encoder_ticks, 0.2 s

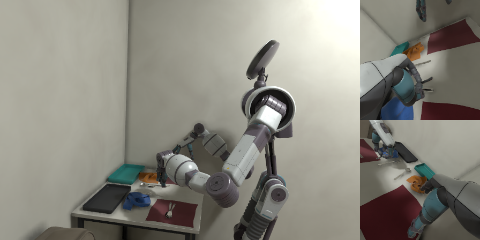R joints 11 4 17 127 26 -97 -29, 506 -283 157, 0 0 -100, 92 39 0, 119, tips 21 -14 152, 30 130 154, 6 130 155. L joints 39 38 -49 105 56 -59 -16, 584 65 67, 0 0 -100, -49 87 0, 0, tips 24 -46 133, 28 -66 136, 9 -54 84. Torso joints 554. Base. Camera 266 1489 704, 16 -98 -14, -98 -17 6
2168,2090,2244,3497,2344,941,1724,119,21,-14,152,30,130,154,6,130,155,2492,2478,1493,3238,2682,1373,1866,0,24,-46,133,28,-66,136,9,-54,84,554,0,0,2048

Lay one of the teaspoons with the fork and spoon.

2169,2090,2244,3498,2343,941,1724,119,21,-14,152,30,130,154,6,130,155,2460,2503,1508,3282,2617,1382,1968,0,24,-47,132,28,-64,134,9,-54,84,554,0,0,2048
